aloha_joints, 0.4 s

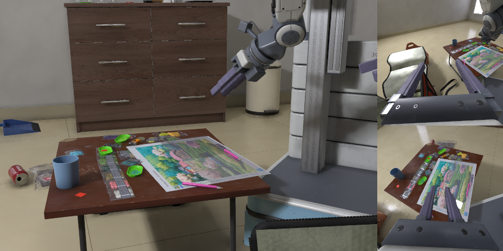R joints -18 90 126 82 -42 -116, 419 -310 230, -15 -74 -65, -92 34 -18, 24. L joints 23 84 123 99 73 -27, 582 62 321, 37 -87 -33, -92 -39 1, 80. Torso joints 560. Camera 1340 160 411, -82 -51 -25, -52 85 -1
[0.394, 1.470, 2.140, 1.732, 1.271, -0.478, 1.00, -0.307, 1.573, 2.205, 1.435, -0.735, -2.020, 0.30, 0.560]

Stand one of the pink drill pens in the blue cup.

[0.394, 1.470, 2.140, 1.732, 1.271, -0.477, 1.00, -0.506, 1.604, 2.136, 1.424, -0.759, -2.206, 0.30, 0.560]
